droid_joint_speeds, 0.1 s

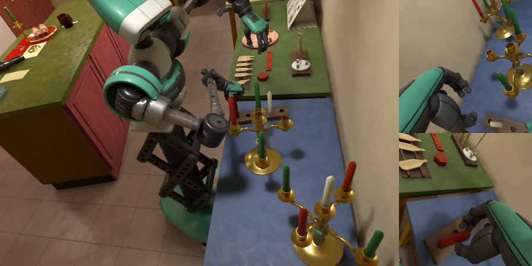R joints 60 5 -98 109 22 -77 69, 272 186 142, 0 0 -100, 77 64 0, 25, tips 15 26 124, 23 66 126, 7 67 125, -10 40 66, -22 39 60. L joints 120 74 -98 128 98 -64 16, 398 167 424, 0 0 -100, -76 65 0, 35, tips 15 -22 124, 24 -72 125, 6 -72 125, -10 -40 66, -21 -39 60. Torso joints 343. Base. Camera 503 -861 1022, -29 65 -70, 96 20 -22

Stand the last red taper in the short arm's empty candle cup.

[0.00, 0.00, 0.00, 0.00, 0.00, 0.00, 0.00, 0.82, 0.000, 0.015, 0.000, 0.000, -0.021, 0.000, 0.000, -0.019, 0.000, 0.000, 0.000, 0.000, 0.000, 0.000, 0.000, 0.00, 0.00, 0.00, 0.00, 0.00, 0.00, 0.00, 0.63, 0.000, 0.000, 0.000, 0.000, 0.000, 0.000, 0.000, 0.000, 0.000, 0.000, 0.000, 0.000, 0.000, 0.000, 0.000, 0.000, 0.000, 0.000, 0.00]
